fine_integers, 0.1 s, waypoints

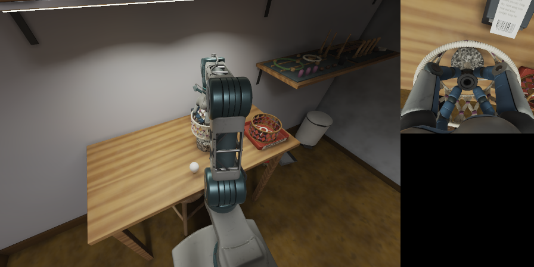R 590 -87 175, 0 0 -100, -40 -92 0, 43, tips 0 -30 156, 31 0 156, 0 31 157, -31 0 156. Base. Head -18 45. Camera 17 138 699, 67 -22 -71, -31 -95 0
58996,-8722,17517,-30719,6448,-2,4267,0,-3041,15627,3085,0,15633,0,3126,15651,-3068,0,15634,0,0,0,-3127,7848

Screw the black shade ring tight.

59014,-8694,17638,-31155,-4011,-13,4655,0,-3272,15728,3290,0,15732,0,3360,15754,-3317,0,15737,0,0,-1,-3179,7822
